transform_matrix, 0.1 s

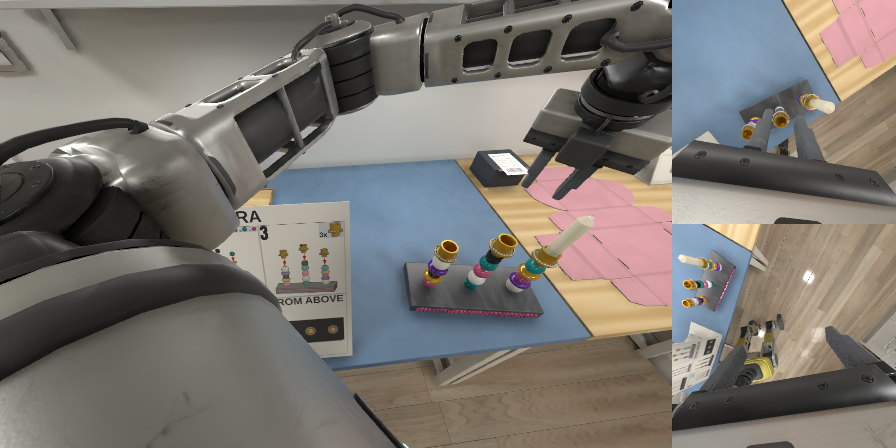R 346 -312 523, 0 0 -100, 0 -100 0, 110. L 516 29 292, 26 1 -96, 5 -100 0, 31. Base. Head 44 48. Camera 97 55 515, 48 47 -74, 70 -72 0
right matrix: 1.000 0.000 0.000 0.346 0.000 -1.000 0.001 -0.312 0.000 -0.001 -1.000 0.523; gripper: 0.110
left matrix: 0.963 0.047 0.264 0.516 0.046 -0.999 0.010 0.029 0.265 0.002 -0.964 0.292; gripper: 0.031
base: 0.000 0.000 0.000
head: 0.769 0.833

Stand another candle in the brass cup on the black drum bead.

right matrix: 1.000 -0.001 0.001 0.346 -0.001 -1.000 0.000 -0.312 0.001 0.000 -1.000 0.523
left matrix: 0.959 0.116 0.257 0.496 0.111 -0.993 0.034 0.077 0.260 -0.004 -0.966 0.280
head: 0.767 0.832
